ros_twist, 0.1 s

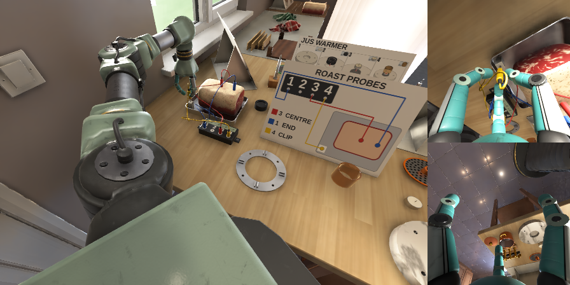R 335 -429 1123, 0 0 -100, 42 91 0, 142, tips 0 -82 147, 71 41 147, -71 41 147. L 366 720 964, -1 0 -100, 85 52 0, 25, tips 0 20 147, 18 -10 147, -18 -10 146. Base. Head 57 48. Camera 67 67 1423, 37 56 -75, 83 -55 0

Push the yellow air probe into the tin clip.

right_twist: {linear: {x: 0.000, y: 0.000, z: 0.000}, angular: {x: 0.00, y: 0.00, z: 0.00}}
right_gripper: {position: 0.142}
right_thumb: {thumb_x: 0.000, thumb_y: 0.000, thumb_z: 0.000}
right_index: {index_x: 0.000, index_y: 0.000, index_z: 0.000}
right_middle: {middle_x: 0.000, middle_y: 0.000, middle_z: 0.000}
left_twist: {linear: {x: 0.000, y: 0.000, z: 0.000}, angular: {x: 0.04, y: -0.02, z: 0.35}}
left_gripper: {position: 0.015}
left_thumb: {thumb_x: 0.000, thumb_y: 0.000, thumb_z: 0.000}
left_index: {index_x: 0.000, index_y: 0.000, index_z: 0.000}
left_middle: {middle_x: 0.000, middle_y: 0.000, middle_z: 0.000}
cmd_vel: {linear: {x: 0.000, y: 0.000}, angular: {z: 0.00}}
head: {pan: 0.00, tilt: 0.00}
